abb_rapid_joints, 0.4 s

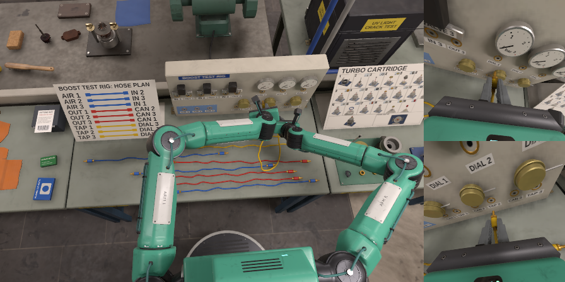R joints 84 50 -112 102 -157 42 -81, 711 -261 89, 76 11 -65, -3 -98 -19, 13. L joints 100 -5 -114 79 -132 56 -67, 711 -179 211, 74 -21 -64, -3 -96 28, 13. Torso joints 743. Base. Camera 152 86 1270, 37 -3 -93, -8 -100 0
T_ROB_R: MoveAbsJ [84.3,49.7,-112.4,101.7,-157.3,41.8,-81.3], vmax, fine, tool0;
T_ROB_R: g_MoveTo 12.8;
T_ROB_L: MoveAbsJ [99.6,-4.6,-114.2,79.1,-131.6,55.7,-66.8], vmax, fine, tool0;
T_ROB_L: g_MoveTo 12.7;
Set_torso [742.7];
Set_base [0.0,0.0,0.0];

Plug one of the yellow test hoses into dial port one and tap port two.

T_ROB_R: MoveAbsJ [83.9,47.6,-112.2,97.6,-156.1,39.5,-82.4], vmax, fine, tool0;
T_ROB_R: g_MoveTo 0.0;
T_ROB_L: MoveAbsJ [98.5,-5.5,-114.5,74.5,-131.1,53.3,-69.3], vmax, fine, tool0;
T_ROB_L: g_MoveTo 0.0;
Set_base [0.1,0.1,0.0];
